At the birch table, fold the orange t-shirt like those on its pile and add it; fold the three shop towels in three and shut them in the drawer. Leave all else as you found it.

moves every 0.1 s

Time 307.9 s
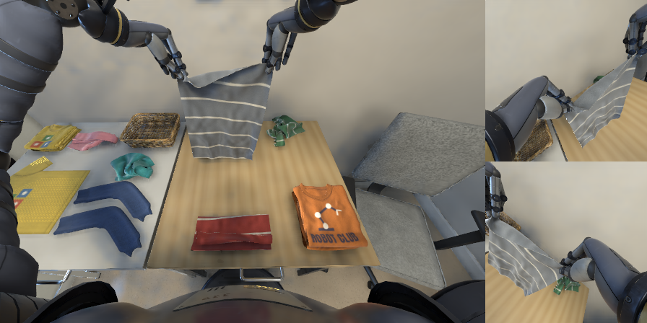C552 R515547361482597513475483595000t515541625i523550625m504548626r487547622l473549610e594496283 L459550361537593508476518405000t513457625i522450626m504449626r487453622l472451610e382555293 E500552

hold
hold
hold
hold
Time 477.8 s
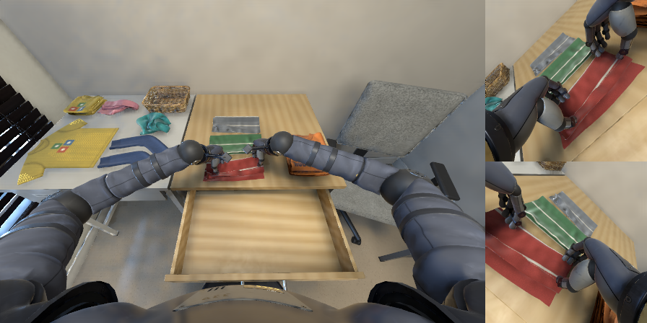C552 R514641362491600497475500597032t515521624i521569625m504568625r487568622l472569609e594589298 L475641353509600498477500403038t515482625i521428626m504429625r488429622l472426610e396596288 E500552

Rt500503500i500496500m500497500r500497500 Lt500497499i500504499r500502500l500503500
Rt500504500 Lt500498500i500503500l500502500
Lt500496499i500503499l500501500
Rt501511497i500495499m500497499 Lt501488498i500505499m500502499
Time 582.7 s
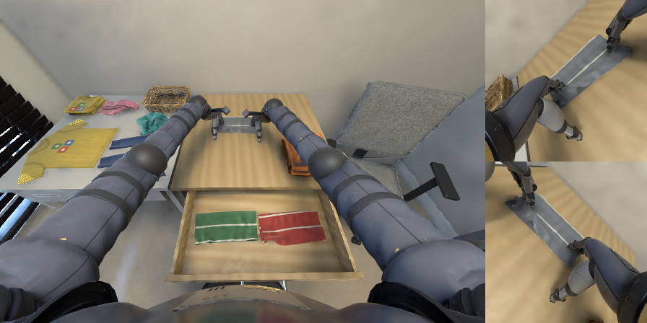C552 R516643407494600495478503597096t515488623i521606624m504606625r488607621l472605602e552585311 L469642411506600495480496402096t515512623i521395624m504394625r488393622l472395602e440582313 E500552

R499507500 L499508498
R500507500 L500508496
R501507499 L499507494
R500505499 L499506493500499500500
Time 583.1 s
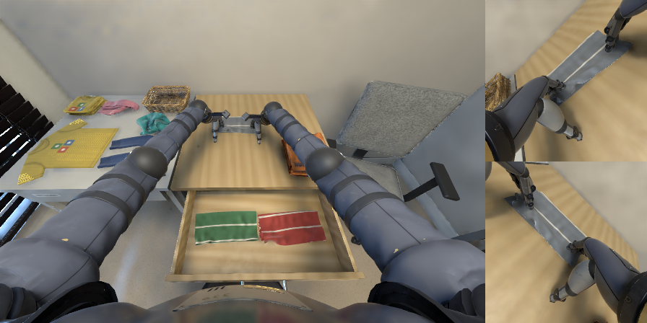C552 R515646407494600495478503597096t515488623i521606624m504606625r488607621l472605602e550585311 L469646409506600495480496402096t515512623i521395624m504394625r488393622l472395602e439585312 E500552

R500503499 L499503496
hold
hold
hold
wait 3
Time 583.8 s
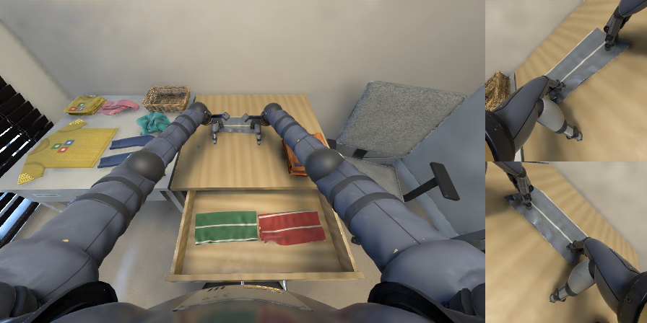C552 R516647407494600496478503597096t515488623i521606624m504606625r488607621l472605602e550585311 L468647408506600495481496402096t515512623i521395624m504394625r488393622l472395602e437586311 E500552

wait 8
R500501500
R500502500 L500502500
R500502500 L500504500
R500503500 L500504500
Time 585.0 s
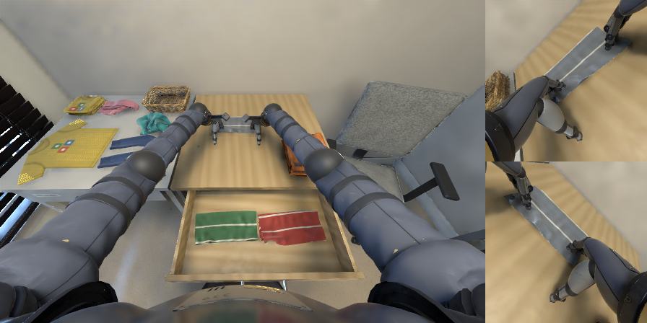C552 R516648407494600496478503598096t515488623i521606624m504606625r488607621l472605602e550585311 L468648408506600495481497402096t515512623i521395624m504394625r488393622l472395602e438586311 E500552

R500504499499500500500 L500504499
R500504498 L500505498
R500504496 L500506496
R500504494 L500505494
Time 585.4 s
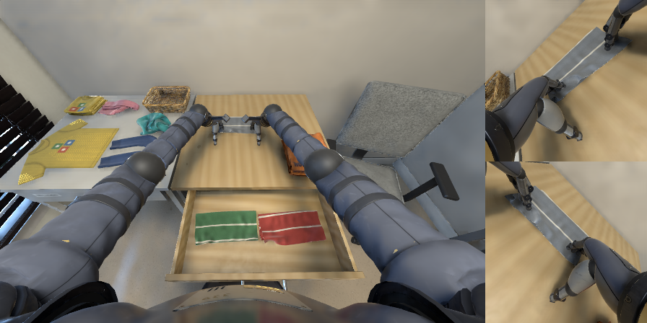C552 R516648407494600496478503598096t515488623i521606624m504608625r488607621l472605602e550586311 L469648408506600497481498402096t515512623i521395624m504392625r488393622l472395602e437588311 E500552

R500504492 L500505492
R501504490 L500505490m500504501
R501505488m501496501 L499505488
R501505487m500495502 L499505486m500506501
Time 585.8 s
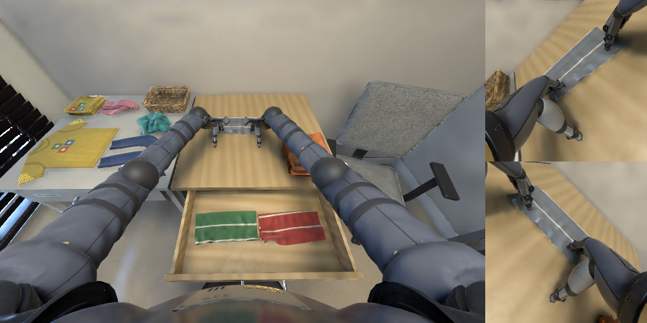C552 R515648403494600496478502598096t515488623i521606624m504610624r488607621l472605602e556592309 L469648404506600497481498402096t515512623i521395624m504390624r488393622l472395602e432592308 E500552

R501505486m500494502 L499506485m500507502
R500505485m500493502 L500506485
R501505485m500492502 L499506485m500507502
R501505485m500492502 L499506485m500508502
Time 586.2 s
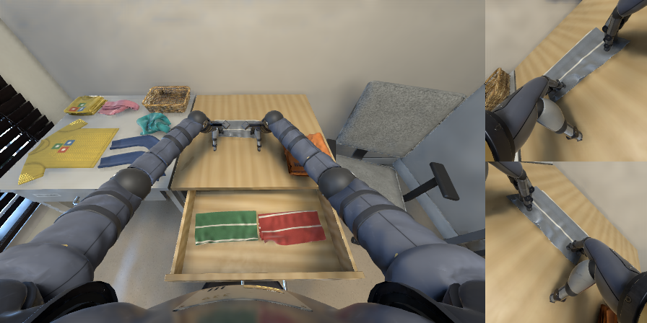C552 R515648398494600497478502598096t515488622i521606624m504609625r488607621l472605602e562597305 L469648399506600498481499402096t515512623i521395624m504391625r488393622l472395602e426597304 E500552

R501506485m500492502 L499506485m500509502
R501506485 L499506484
R501506485m500492501 L499507484m501509502
R501506485 L499507485
